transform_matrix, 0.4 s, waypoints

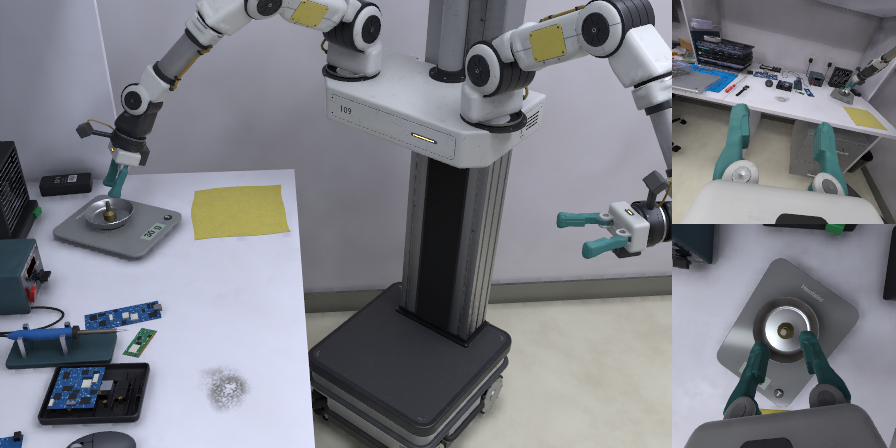R 562 -394 100, 41 -17 -90, -39 -92 0, 34. L 352 484 264, 76 -65 -7, -65 -76 -7, 72. Camera 1246 774 862, -64 -53 -56, -65 76 1
right matrix: 0.826 -0.391 0.406 0.562 -0.351 -0.920 -0.172 -0.394 0.441 0.000 -0.898 0.100; gripper: 0.034
left matrix: 0.004 -0.650 0.760 0.352 -0.102 -0.756 -0.647 0.484 0.995 -0.075 -0.069 0.264; gripper: 0.072

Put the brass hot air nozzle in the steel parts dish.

right matrix: 0.828 -0.392 0.401 0.529 -0.353 -0.920 -0.170 -0.379 0.435 0.000 -0.900 0.174; gripper: 0.070
left matrix: 0.004 -0.650 0.760 0.352 -0.103 -0.756 -0.647 0.484 0.995 -0.076 -0.070 0.264
